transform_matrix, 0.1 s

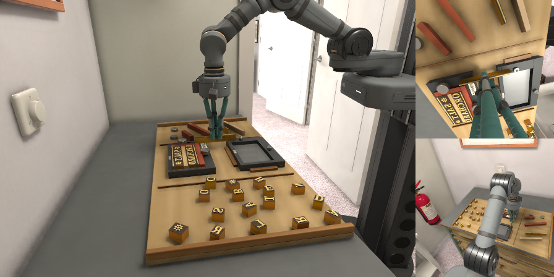R 631 190 861, -1 0 -100, -72 -70 0, 12. Base. Camera 568 1026 1182, 10 -92 -37, -99 -10 -3
matrix: 0.699 -0.715 -0.006 0.631 -0.715 -0.699 0.003 0.190 -0.006 0.002 -1.000 0.861; gripper: 0.012
base: 0.000 0.000 0.000

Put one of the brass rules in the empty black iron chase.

matrix: 0.749 -0.662 -0.005 0.628 -0.662 -0.749 0.003 0.194 -0.006 0.001 -1.000 0.875; gripper: 0.008
